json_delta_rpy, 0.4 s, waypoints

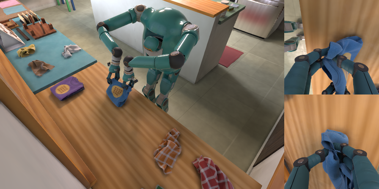R 496 -58 876, 37 6 -93, -93 -1 -37, 3, tips 0 -11 143, 12 8 144, -12 10 145. L 456 76 886, 7 -6 -100, 100 1 7, 1, tips 0 8 142, 12 -11 145, -12 -10 145. Base. Camera 973 759 1761, -46 -48 -74, -72 70 0

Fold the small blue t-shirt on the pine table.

{"right": {"position": {"x": -24.8, "y": 1.0, "z": -24.5}, "rotation": {"roll": 0.0, "pitch": -4.3, "yaw": -0.4}, "grip": 0.00, "thumb": {"thumb_x": 0.0, "thumb_y": 24.0, "thumb_z": -14.0}, "index": {"index_x": 0.0, "index_y": -17.3, "index_z": -8.2}, "middle": {"middle_x": 0.0, "middle_y": -17.6, "middle_z": -8.3}}, "left": {"position": {"x": -37.7, "y": 0.1, "z": -33.9}, "rotation": {"roll": 0.0, "pitch": 0.2, "yaw": 0.0}, "grip": 0.00, "thumb": {"thumb_x": 0.0, "thumb_y": -21.2, "thumb_z": -12.5}, "index": {"index_x": 0.0, "index_y": 18.1, "index_z": -8.0}, "middle": {"middle_x": 0.0, "middle_y": 17.7, "middle_z": -9.0}}, "base": {"forward": 0.1, "left": 0.0, "turn_left": 0.0}}
